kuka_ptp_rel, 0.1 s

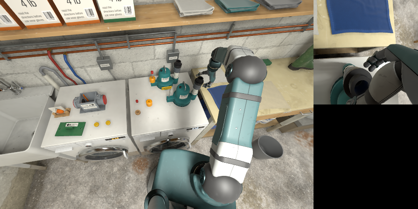R joints -1 49 73 58 112, 686 41 223, 21 56 -80, -28 -75 -60, 75, tips 15 1 125, 21 92 125, 4 92 126. Torso joints 792. Base. Head 15 58. Camera 7 191 879, 51 14 -85, 26 -97 0

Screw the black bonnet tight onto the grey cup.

PTP_REL {A1 -0.22, A2 -0.27, A3 0.55, A4 -0.19, A5 4.22}
GRIP(53.5)
SET_index({index_x 0.0, index_y -1.1, index_z 0.0})
SET_middle({middle_x 0.0, middle_y -1.1, middle_z 0.0})
